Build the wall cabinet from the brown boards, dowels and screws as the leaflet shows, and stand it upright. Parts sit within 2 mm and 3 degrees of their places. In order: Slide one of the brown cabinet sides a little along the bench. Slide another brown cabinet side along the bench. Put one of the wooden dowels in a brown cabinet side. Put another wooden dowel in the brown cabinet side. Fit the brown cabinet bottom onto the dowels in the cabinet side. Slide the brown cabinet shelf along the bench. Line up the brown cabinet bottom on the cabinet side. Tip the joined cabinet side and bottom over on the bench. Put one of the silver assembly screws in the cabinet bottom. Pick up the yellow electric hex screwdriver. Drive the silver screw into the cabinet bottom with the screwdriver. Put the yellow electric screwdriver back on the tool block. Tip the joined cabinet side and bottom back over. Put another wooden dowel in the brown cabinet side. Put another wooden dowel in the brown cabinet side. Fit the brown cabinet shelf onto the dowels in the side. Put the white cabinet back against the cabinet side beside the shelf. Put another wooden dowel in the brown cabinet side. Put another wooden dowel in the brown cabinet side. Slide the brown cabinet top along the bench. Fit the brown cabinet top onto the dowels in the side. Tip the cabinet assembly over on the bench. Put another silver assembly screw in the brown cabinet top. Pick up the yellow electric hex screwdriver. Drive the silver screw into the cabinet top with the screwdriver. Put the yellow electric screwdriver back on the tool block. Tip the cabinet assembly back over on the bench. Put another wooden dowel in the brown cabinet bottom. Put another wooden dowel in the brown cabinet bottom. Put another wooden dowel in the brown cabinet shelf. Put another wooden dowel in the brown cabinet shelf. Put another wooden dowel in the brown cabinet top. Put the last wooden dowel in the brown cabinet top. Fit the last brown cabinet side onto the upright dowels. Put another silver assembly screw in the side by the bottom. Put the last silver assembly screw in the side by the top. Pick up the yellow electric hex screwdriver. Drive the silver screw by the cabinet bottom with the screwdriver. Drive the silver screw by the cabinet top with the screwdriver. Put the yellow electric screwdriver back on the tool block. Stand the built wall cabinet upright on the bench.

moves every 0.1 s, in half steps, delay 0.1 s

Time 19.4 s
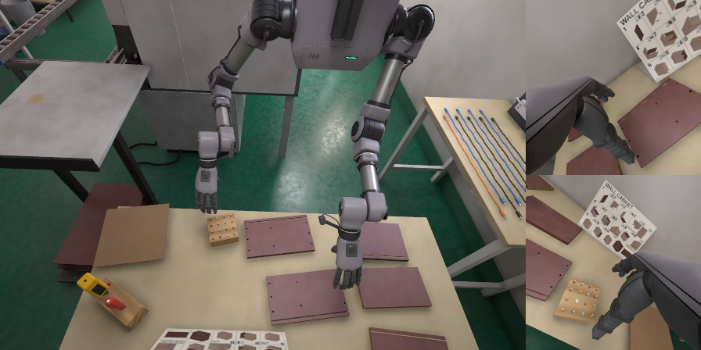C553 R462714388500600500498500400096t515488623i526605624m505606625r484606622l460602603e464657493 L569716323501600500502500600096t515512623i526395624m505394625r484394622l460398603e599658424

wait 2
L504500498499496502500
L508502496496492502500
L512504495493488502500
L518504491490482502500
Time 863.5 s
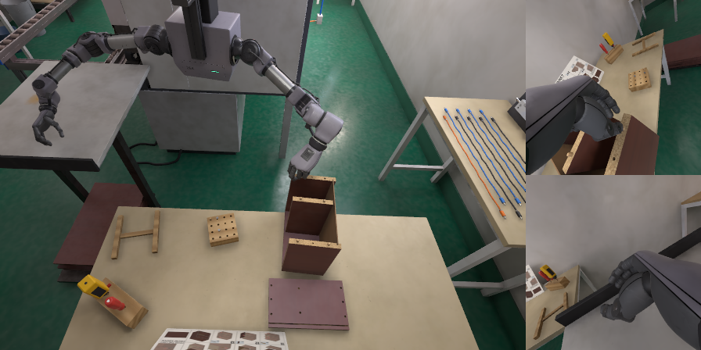C553 R274716464567550445436500423042t515518625i523576626m505576625r487576622l466576609e300662572 L540695405501600501577499563018t515470625i522437626m505437625r489460566l473462559e556684489

L470474493499496502500t500501500
L442504488499494502500t499498499
L421540486500492500500t499497498
L411560485500490500500
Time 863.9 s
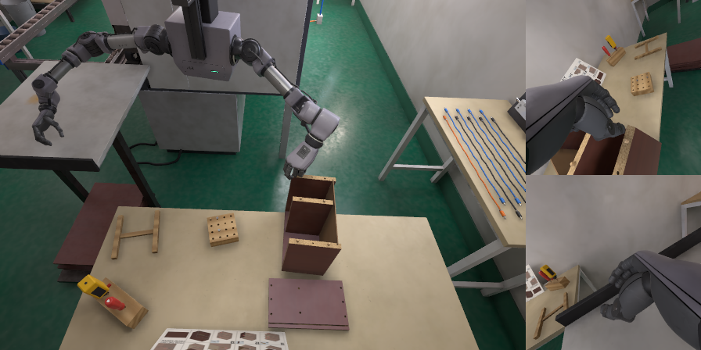C553 R275716464567550445436500423042t515518625i523576626m505576625r487576622l466576609e300662572 L531694402500600500575500566020t516471626i522436626m505437625r489460566l473462559e550689485

L412558484500490500500
L415556483500490500500
L412558484498490499500
L412560484498490499500
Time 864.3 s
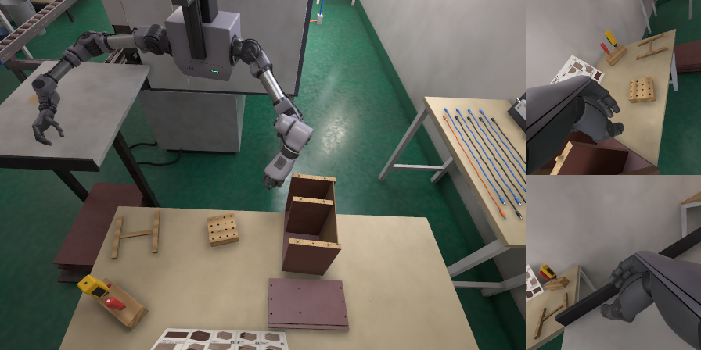C553 R275716464567550445436500423042t515518625i523576626m505576625r487576622l466576609e300662572 L513706399500600500570500571018t515470624i522436626m505437625r489460566l473462559e533703482

L411558485500492500500
L412556484500492500500
L413558482500490500500
L412560484500490500500
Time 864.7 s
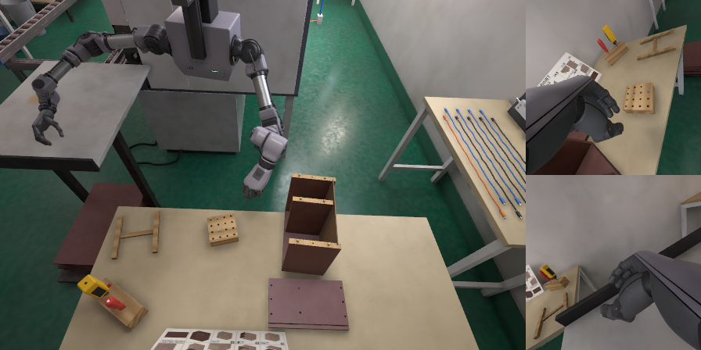C553 R275716464567550445436500423042t515518625i523576626m505576625r487576622l466576609e300662572 L493719396500600500565500576018t515470624i522436626m505437625r489460566l473462559e510713482

L412558484498490499500
L412558484498490499500
L413556485500492500500
L412558484500492500500
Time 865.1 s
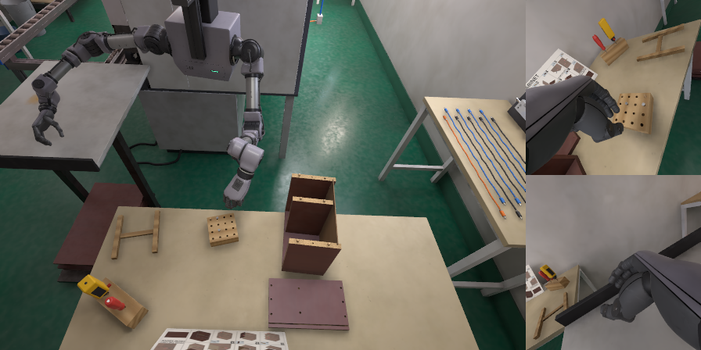C553 R275716464567550445436500423042t515518625i523576626m505576625r487576622l466576609e300662572 L474732392500600500559500581018t515470624i522436626m505437625r489460566l473462559e489717484

L413556485498490499500
L418556486498490499500
L425556487499492502500
L455546491499496502500
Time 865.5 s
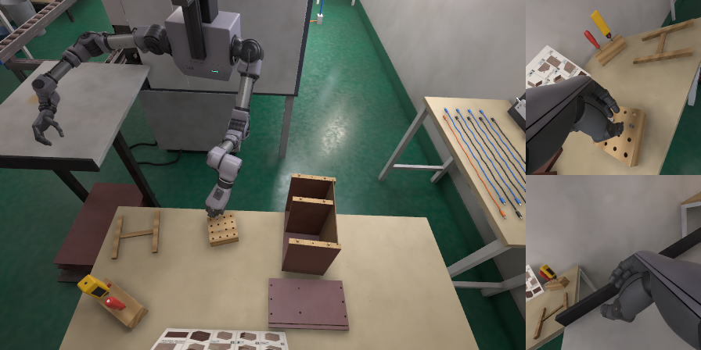C553 R275716464567550445436500423042t515518625i523576626m505576625r487576622l466576609e300662572 L456744389500600501554499584018t515470624i522436626m505437625r489460566l473462559e474716486

L485534496
L501518498
hold
hold
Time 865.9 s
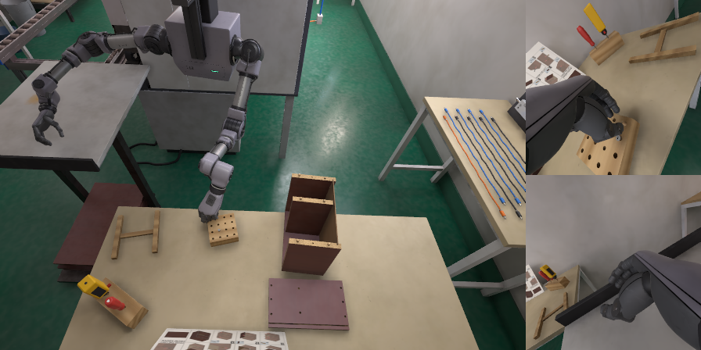C553 R275716464567550445436500423042t515518625i523576626m505576625r487576622l466576609e300662572 L452750389500600500553500585018t515470624i522436626m505437625r489460566l473462559e473716487

L500500500
hold
hold
L500522503
L499540504501498498500
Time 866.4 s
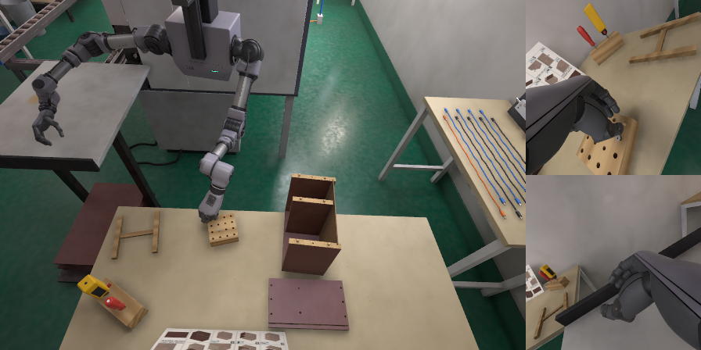C553 R275716464567550445436500423042t515518625i523576626m505576625r487576622l466576609e300662572 L452750388500600500553500585018t515470624i522436626m505437625r489460566l473462559e473716487

L499536504
L499522502
L500510500
hold
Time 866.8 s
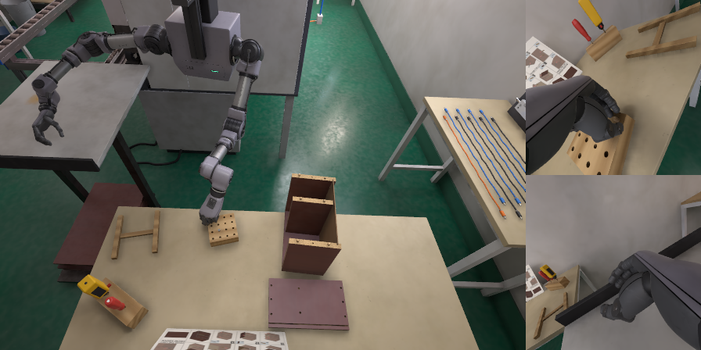C553 R275716464567550445436500423042t515518625i523576626m505576625r487576622l466576609e300662572 L452757389500600500552499585018t515470624i522436626m505437625r489460566l473462559e473717488

hold
Lt500499500i500502500m500502500
Lt500496500i499506500m500505500
Lm500505500
Lt500496500i499507500m500506500
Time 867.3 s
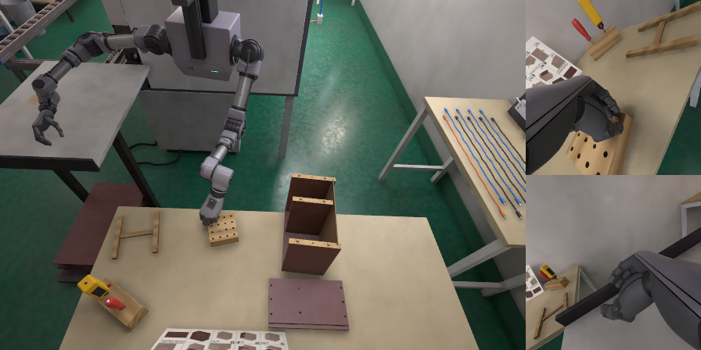C553 R275716464567550445436500423042t515518625i523576626m505576625r487576622l466576609e300662572 L452757389500600500552500585013t515468624i522439626m505440626r489460566l473462559e473717488

Lt500496500i500500499m500506500
Lt500496500m500506500
Lt500496500m500505500
Lt500496500m500501500
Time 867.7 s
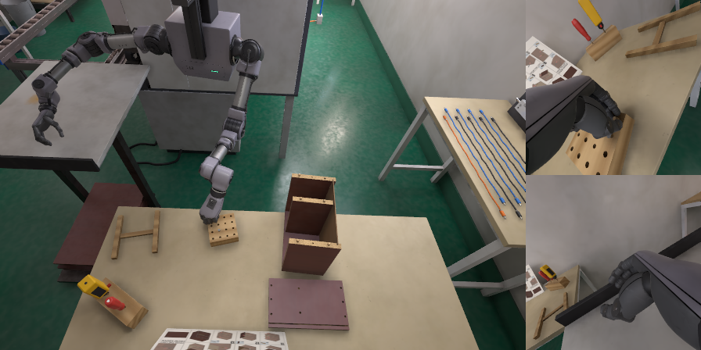C553 R275716464567550445436500423042t515518625i523576626m505576625r487576622l466576609e300662572 L452757389500600500552500585005t515463624i522441625m505447626r489460566l473462559e473717488

Lt500498499i500501500m500502499
L500502500t500494498i500504499m500504498r500500498l500500499
Lt501491497i500505499m500505498r500500497l500500497
Lm500504498r500500497
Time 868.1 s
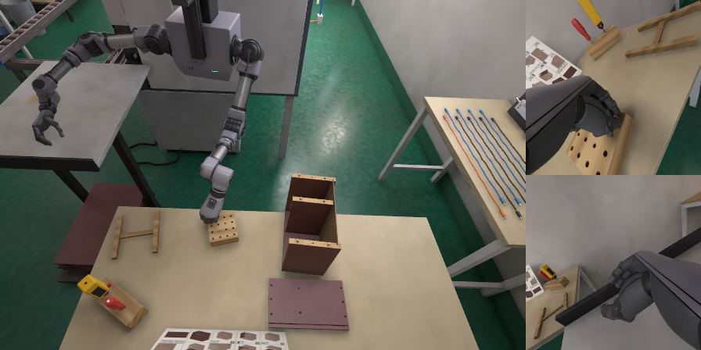C553 R275716464567550445436500423042t515518625i523576626m505576625r487576622l466576609e300662572 L452757389500600501552499585000t515460624i521442625m505450625r489460565l473462559e473717488

Lt501496499m500501500r500500497l500500498
Lt501496498r500500497l500500498
Lm500499500r500500497l500500498
Lr500500497l500500498
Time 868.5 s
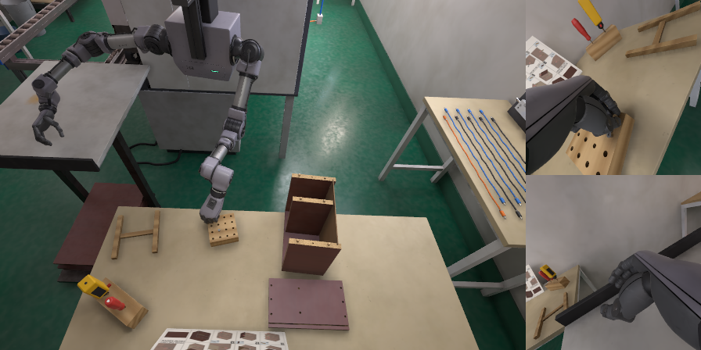C553 R275716464567550445436500423042t515518625i523576626m505576625r487576622l466576609e300662572 L452757389500600500552499585000t515459623i521442625m505452624r489460561l473462555e473717488

Lt501495499r500499498l500499498
hold
hold
Lt501497499r500499499
Lt500499500i500501500r500500499
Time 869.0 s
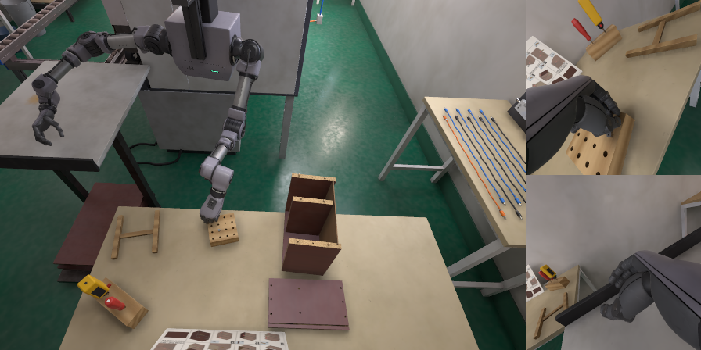C553 R275716464567550445436500423042t515518625i523576626m505576625r487576622l466576609e300662572 L452757389500600500552499585000t515459624i521442625m505451624r488459558l473461553e473717488

Lt500501500i500499500r500501500
Lm500499500r500501501
Lt500501500i500499500m500498500
Lt500501500i500498500
Lt500504500i500496500m500496500
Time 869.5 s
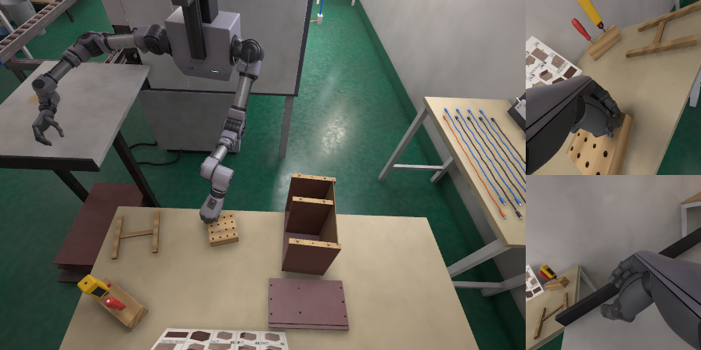C553 R275716464567550445436500423042t515518625i523576626m505576625r487576622l466576609e300662572 L452757389500600500552499585000t515460624i521441625m505450623r488459558l473461553e473717488

Li500496500m500495501
Lt500504499
Lt500503500i500499500m500499500
Lt500501500
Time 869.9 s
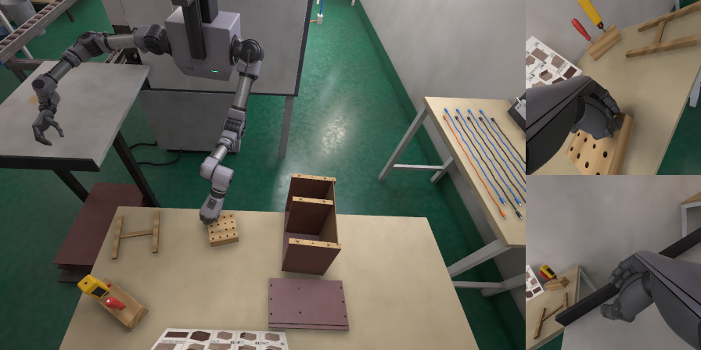C553 R275716464567550445436500423042t515518625i523576626m505576625r487576622l466576609e300662572 L452757389500600500552499585008t515464623i522438625m505446624r488459558l473461553e473717488

Lt500499500
Lt500501501i500500501m500499502r500501508l500501507
Lt500498501i500503501m500502502
Lm500503501
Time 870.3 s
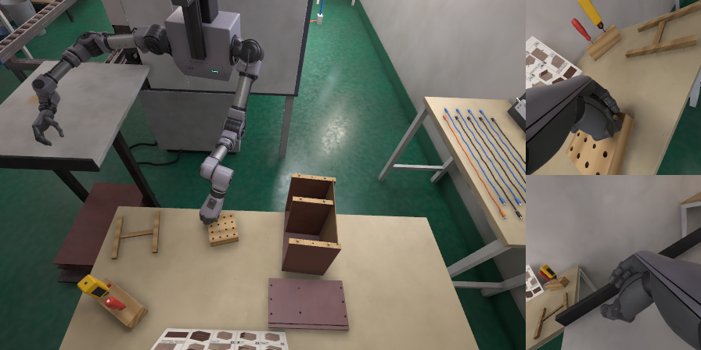C553 R275716464567550445436500423042t515518625i523576626m505576625r487576622l466576609e300662572 L452757389500600500552500585009t515465624i522438625m505445625r489460563l473462557e473717488

Lt500496500i499505500m500504500l500500501
Lt500495500i499507499
Li499507499
Lt500501500
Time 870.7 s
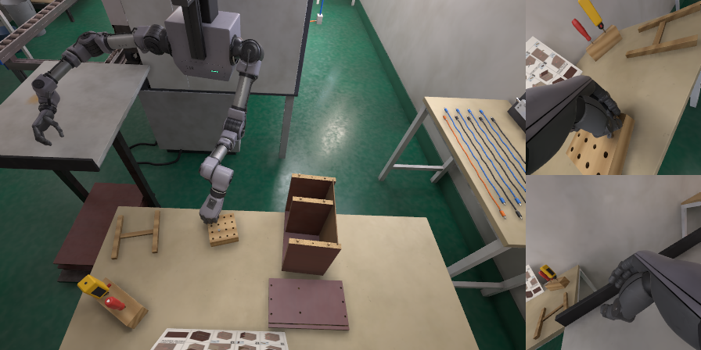C553 R275716464567550445436500423042t515518625i523576626m505576625r487576622l466576609e300662572 L452757389500600500552500585000t515462625i521443626m505449626r489460566l473462560e473717488

Lt501496498i500502499m500503498r500500499
Lt501491496i500504498m500505497r500500497l500500498
Lt501489496i500504498
Lt501491497i500506498m500502499r500500497l500500497
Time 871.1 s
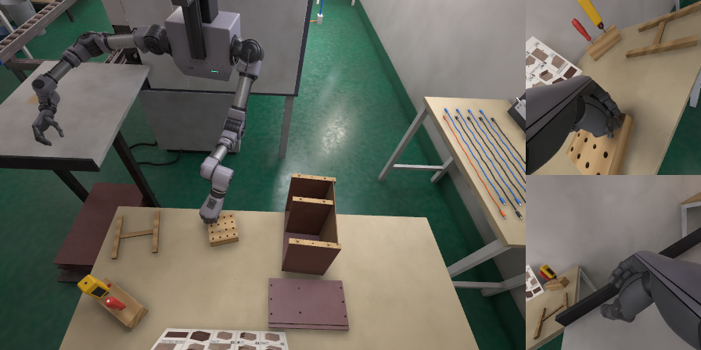C553 R275716464567550445436500423042t515518625i523576626m505576625r487576622l466576609e300662572 L452757389500600500552500585000t515460623i521443625m505452624r489460564l473462558e473717488

Lm500500501r500500497
Li499507498r500500497l500500498
Lr500500497l500500498
hold
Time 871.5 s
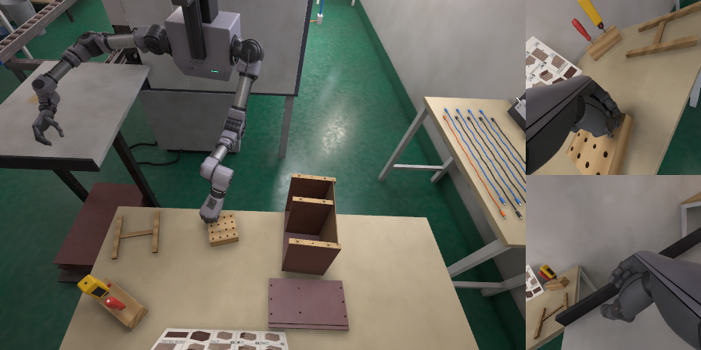C553 R275716464567550445436500423042t515518625i523576626m505576625r487576622l466576609e300662572 L452757389500600500552500585000t514459623i521444626m505453624r489460561l473462556e473717488

Lr500499497l500499498
hold
Lt502492498r500499498l500499498
hold
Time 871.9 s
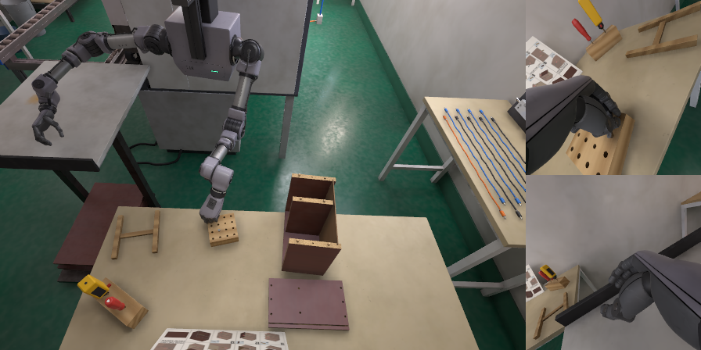C553 R275716464567550445436500423042t515518625i523576626m505576625r487576622l466576609e300662572 L452757389500600500552500585000t514459623i521444626m505453624r488459557l473461553e473717488

Lt502494498i500505498r500499499
Lt501498499i500502499r500500501
Lt500501500i500499500l500500501
Lm500499500r500501501
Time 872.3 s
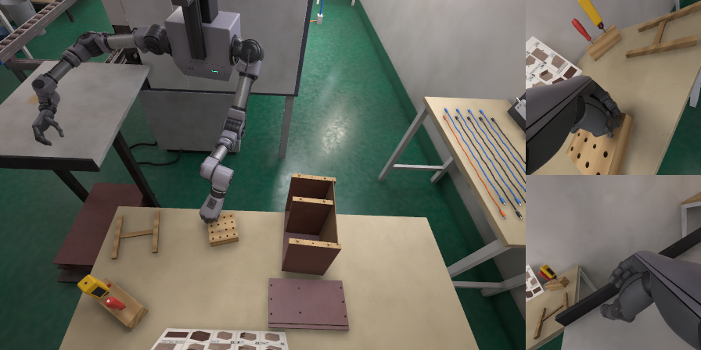C553 R275716464567550445436500423042t515518625i523576626m505576625r487576622l466576609e300662572 L452757389500600500552500585000t514460624i521443625m505453624r488459558l473461552e473717488

Lt500501500i500499500m500498500
Li500498500
Lt500503499i500496500m500495500
Lt500505500i501494500m500490501r500500502l500501502
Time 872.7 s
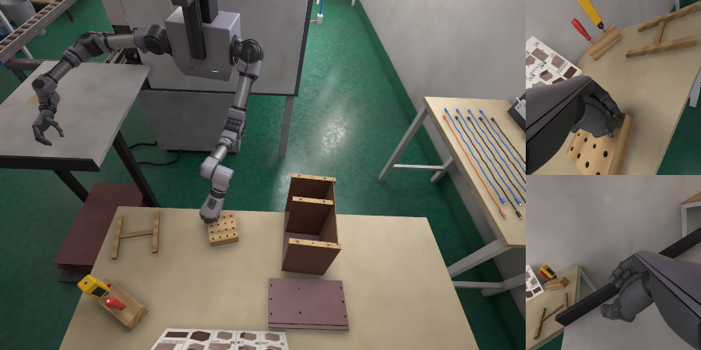C553 R275716464567550445436500423042t515518625i523576626m505576625r487576622l466576609e300662572 L452757389500600500552499585000t515462624i521442625m505451624r488459558l473461553e473717488

Lt500505500i501494500m500486501r500500505l500501504
Lt500503501i501494501m500490501r500501506l500501504
Lm500497501r500500505l500500504
Li500498501r500500504
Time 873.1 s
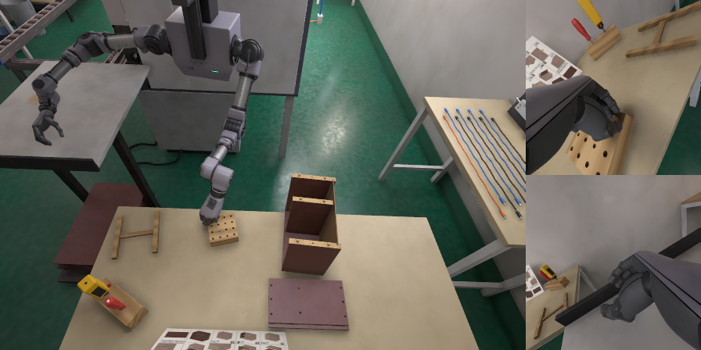C553 R275716464567550445436500423042t515518625i523576626m505576625r487576622l466576609e300662572 L452757389500600500552499585014t514467624i522437625m505438625r489460564l473462558e473717488

Lt501498500i500503500m500503500
Lt501495500i500505500m500505500
Li499506500m500505500
Lt500496500i500501500m500505500
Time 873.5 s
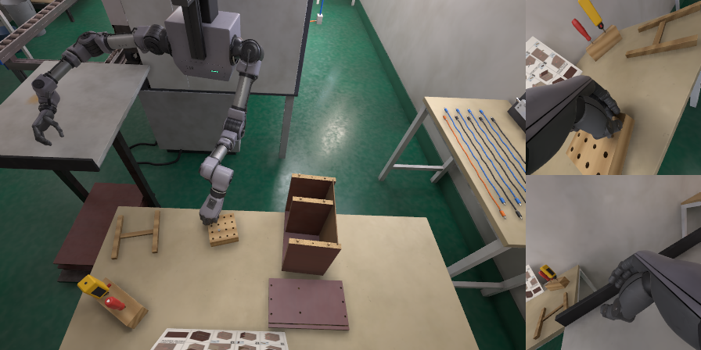C553 R275716464567550445436500423042t515518625i523576626m505576625r487576622l466576609e300662572 L452757389500600500552500585007t515463624i522439626m505443626r489460566l473462559e473717488

Lt500496500m500506500
Lt500496500
Lt500500499i500503499m500501499
Lt500496498i500505499m500502498r500500499l500500499
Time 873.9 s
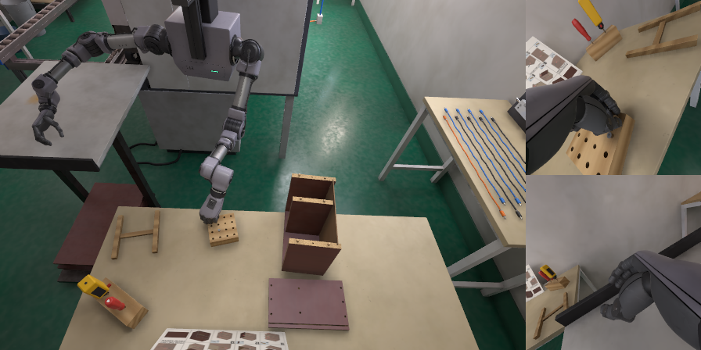C553 R275716464567550445436500423042t515518625i523576626m505576625r487576622l466576609e300662572 L452757389500600500552499585001t515460624i522440625m505448626r489460566l473462559e473717488

Lt500492497i500506499m500503498r500500497l500500497
Lt500493498
Lt501493498i500504499r500500497l500500498
Lt501493498m500502499r500500497l500500498
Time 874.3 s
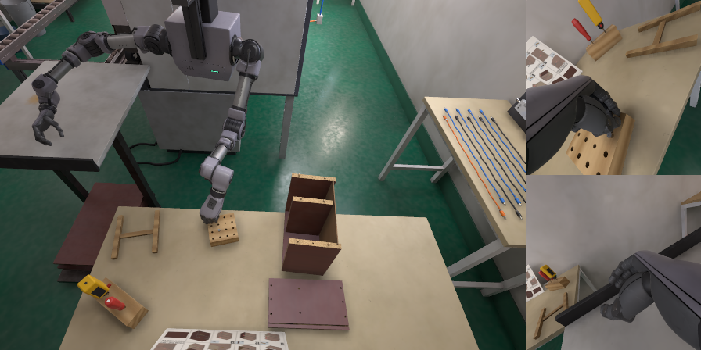C553 R275716464567550445436500423042t515518625i523576626m505576625r487576622l466576609e300662572 L452757389500600500552500585000t515459624i521442625m505449624r489460563l473462556e473717488

Lt501492497i500505498m500502499r500500497l500500498
Lr500500497l500500498
Lr500499497l500499498
Lt501494498l500499498
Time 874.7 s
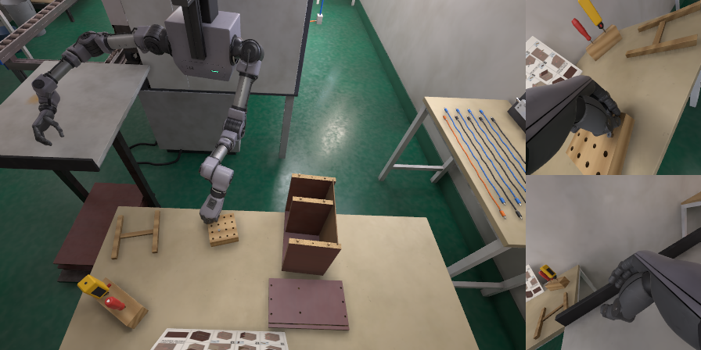C553 R275716464567550445436500423042t515518625i523576626m505576625r487576622l466576609e300662572 L452757389500600500552499585000t515458623i521443625m505450624r489460559l473462554e473717488

Lt502493498r500499498l500499498
L500500500r500499498l500499498
L500494500t501495499i500504499m500500501
L500484500r500499499
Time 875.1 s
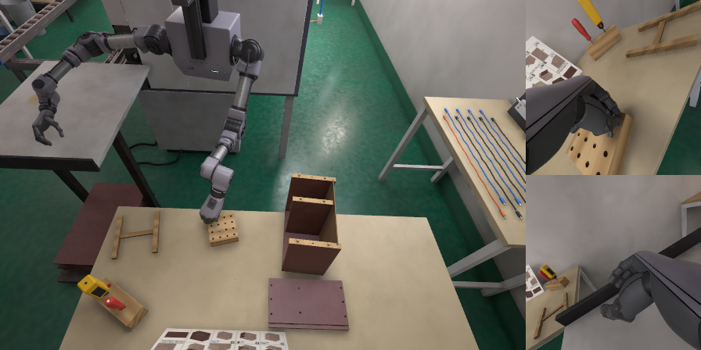C553 R275716464567550445436500423042t515518625i523576626m505576625r487576622l466576609e300662572 L452757389500600501552499585000t515458624i521442625m505450624r488458557l472460551e473717488

L498470499r500499500
L501458498i500506498m500501499l500500501
L516444503
L533428504
